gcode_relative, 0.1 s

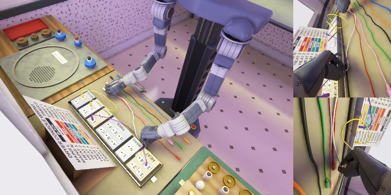R 475 -233 25, 21 -79 -57, 96 28 -5, 0, tips 15 40 125, 16 54 126, 7 44 68, -9 40 61, -21 40 55. L 546 180 44, 24 9 -97, -33 94 0, 0, tips 13 -40 123, 18 -51 125, 6 -44 68, -10 -41 60, -21 -40 54. Base. Camera 883 437 920, -47 -41 -78, -71 70 7

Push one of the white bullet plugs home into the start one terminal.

G4 P0
